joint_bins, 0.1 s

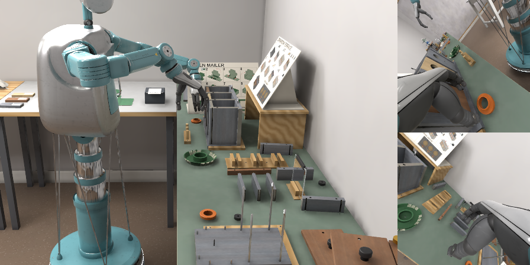R joints 109 73 -99 124 66 -69 55, 462 -311 301, 0 -1 -100, 100 0 0, 70, tips 15 4 125, 24 89 125, 6 89 126. L joints 62 53 -69 60 116 -67 -98, 512 361 88, 14 0 -99, -4 100 -1, 70, tips 15 -4 124, 24 -89 125, 7 -89 125. Torso joints 380. Base. Camera 420 -1833 788, 4 93 -36, 100 -4 2

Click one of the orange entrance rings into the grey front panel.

128 128 128 128 128 128 128 186 128 128 128 128 128 128 128 128 128 128 128 128 128 128 128 128 186 128 128 128 128 128 128 128 128 128 128 128 128 128
